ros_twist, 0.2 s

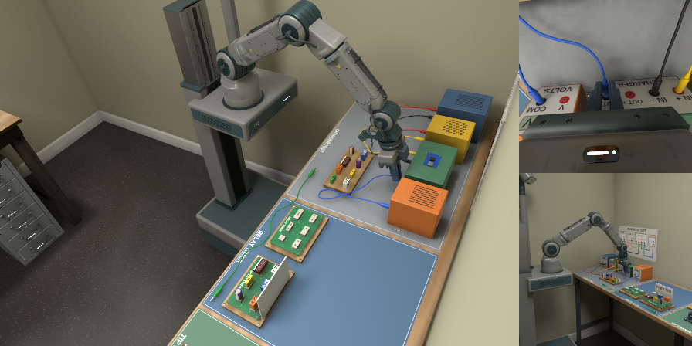R 695 -23 55, 25 3 -97, -8 100 1, 10. Camera 978 -909 948, -52 52 -68, 78 61 -13

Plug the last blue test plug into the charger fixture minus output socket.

twist: {linear: {x: 0.022, y: 0.003, z: 0.001}, angular: {x: 0.00, y: 0.00, z: 0.00}}
gripper: {position: 0.000}
